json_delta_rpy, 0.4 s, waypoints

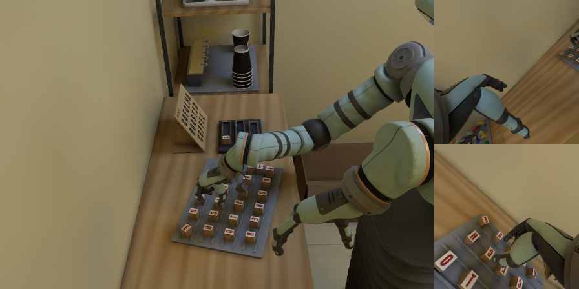R 575 -70 79, 0 0 -100, 98 -20 0, 20, tips 12 17 105, 13 62 105, 6 36 62. L 392 326 392, 0 0 -100, -100 0 0, 81, tips 13 10 103, 18 -89 104, 3 -89 105. Base. Camera 491 738 903, 6 -78 -62, -100 -3 -6

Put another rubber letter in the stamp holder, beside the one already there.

{"right": {"position": {"x": 5.0, "y": 51.6, "z": -10.3}, "rotation": {"roll": 0.5, "pitch": 0.0, "yaw": -2.1}, "grip": 0.24, "thumb": {"thumb_x": -0.1, "thumb_y": 0.3, "thumb_z": 0.0}, "index": {"index_x": 0.1, "index_y": -0.7, "index_z": 0.0}, "middle": {"middle_x": 0.0, "middle_y": -0.1, "middle_z": -0.7}}, "left": {"position": {"x": 0.0, "y": -0.3, "z": -0.3}}, "base": {"forward": 0.0, "left": 0.1, "turn_left": 0.0}}
